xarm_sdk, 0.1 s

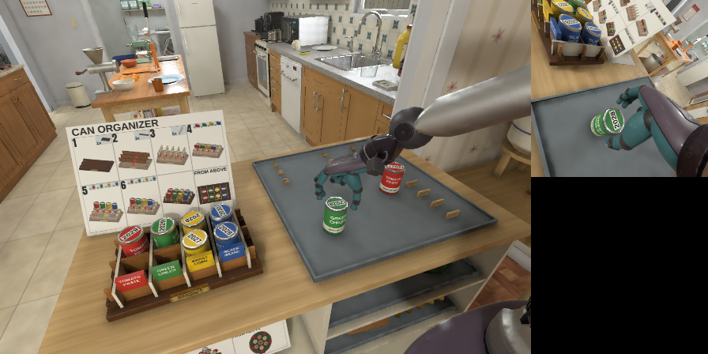R 463 83 109, 0 0 -100, 80 61 0, 68, tips 15 5 124, 24 89 125, 6 88 126, -10 41 66, -21 39 60. Base. Camera 32 382 528, 79 -22 -57, -30 -95 -5
arm.set_servo_cartesian([462.5, 83.2, 109.0, 179.9, -0.1, 127.3])
arm.set_gripper_position(604)
arm.move_thumb(14.9, 5.2, 124.5)
arm.move_index(24.0, 88.7, 125.4)
arm.move_middle(6.1, 88.2, 125.6)
arm.move_ring(-9.7, 40.6, 66.0)
arm.move_little(-21.4, 38.8, 59.6)
base.move(0.0, 0.0, 0.0)

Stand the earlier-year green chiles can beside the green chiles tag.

arm.set_servo_cartesian([462.2, 83.2, 93.4, 179.9, 0.0, 127.3])
arm.set_gripper_position(608)
arm.move_thumb(15.0, 4.9, 124.5)
arm.move_index(24.0, 88.9, 125.4)
arm.move_middle(6.1, 88.4, 125.6)
arm.move_ring(-9.8, 40.4, 65.2)
arm.move_little(-21.2, 38.8, 59.7)
base.move(-0.1, 0.1, 0.0)
